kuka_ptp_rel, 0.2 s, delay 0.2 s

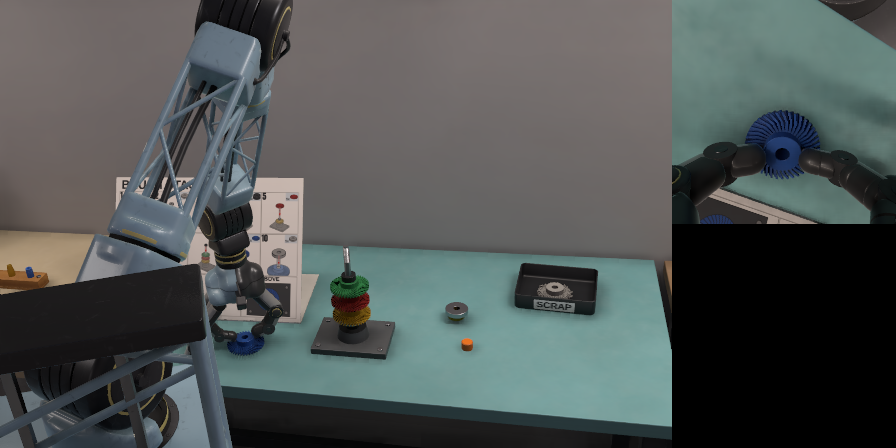R joints 44 45 30 122 -52 27 -64, 570 -174 21, 0 0 -100, -2 100 0, 28, tips 0 -28 158, 30 112 167, 0 23 160, -30 110 168. Torso joints 553. Camera -808 -192 975, 88 -12 -47, -18 -98 -8

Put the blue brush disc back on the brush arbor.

PTP_REL {A1 4.34, A2 -3.41, A3 4.53, A4 0.23, A5 4.13, A6 3.79, A7 -4.43}
GRIP(12.9)
SET_index({index_x 0.0, index_y -5.1, index_z 2.1})
SET_middle({middle_x 0.0, middle_y -1.0, middle_z -0.5})
SET_ring({ring_x 0.0, ring_y -2.3, ring_z 0.9})
